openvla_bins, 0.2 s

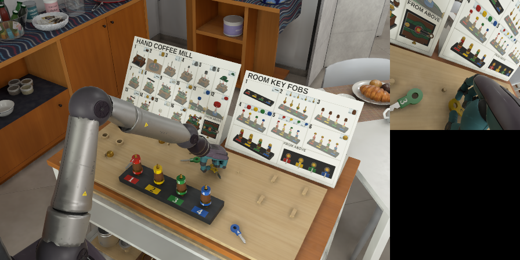R 65 137 1358, 1 79 61, 85 -33 41, 11, tips 17 28 106, 17 65 108, 6 44 69, -10 40 61, -21 40 55. Base. Camera 1783, -1 -79 -61

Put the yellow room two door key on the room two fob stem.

111 113 107 128 148 143 0 128 129 128 129 127 127 128 128 127 128 128 127 128 128 127 128 128 128
